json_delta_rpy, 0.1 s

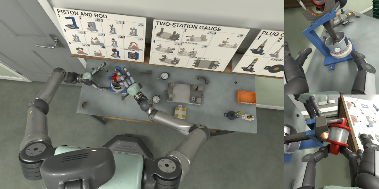R 579 24 187, 70 71 4, 1 -7 100, 0, tips 0 -6 141, 23 78 145, 0 9 144, -23 77 145. L 582 149 82, 14 -97 -19, -85 -1 -53, 104, tips 0 62 146, 23 -103 129, 0 -60 147, -23 -103 129. Base. Camera 165 -145 1307, 27 3 -96, 12 -99 0

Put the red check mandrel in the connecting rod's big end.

{"right": {"middle": {"middle_x": 0.0, "middle_y": 1.1, "middle_z": 0.6}}, "left": {"position": {"x": -4.3, "y": -1.5, "z": 11.3}, "rotation": {"roll": 1.3, "pitch": -6.2, "yaw": 0.1}, "grip": 0.71, "thumb": {"thumb_x": 0.0, "thumb_y": -1.3, "thumb_z": 0.5}, "middle": {"middle_x": 0.0, "middle_y": 3.3, "middle_z": 0.4}}}
